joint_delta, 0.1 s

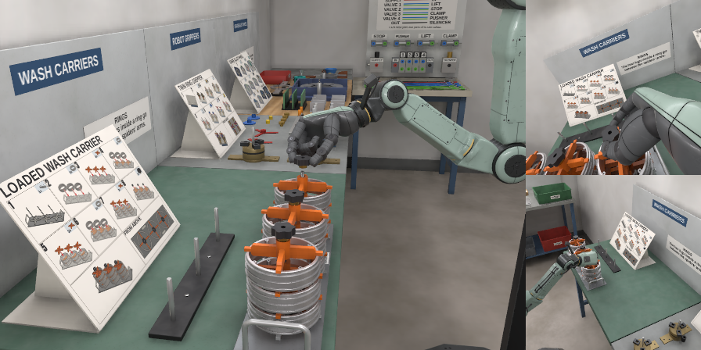R joints -8 -11 136 18 -64 52, 527 181 211, 30 77 -56, 93 -36 0, 18, tips 20 29 148, 20 79 150, 9 53 79, -14 50 70. Torso joints 702. Base. Camera 450 1183 543, 16 -92 -35, -99 -16 -2

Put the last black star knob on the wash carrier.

R498498494499511496485t500505499i500495499m500500500r500500500 B500500500
